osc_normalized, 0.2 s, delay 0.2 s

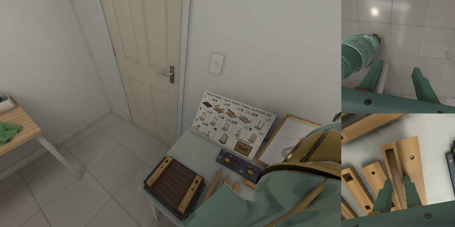R -80 -450 64, 0 -1 -100, -99 -16 0, 22. L 354 401 369, -1 0 -100, 98 18 -1, 54. Base. Head -35 42. Camera 97 -48 766, 61 -43 -67, -57 -82 0

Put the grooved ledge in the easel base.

[0.226, 0.183, 0.063, 0.002, -0.003, -0.247, 1.00, 0.000, 0.000, 0.000, 0.000, 0.000, 0.000, 0.01, 0.000, 0.000, 0.000, 0.000, 0.000]
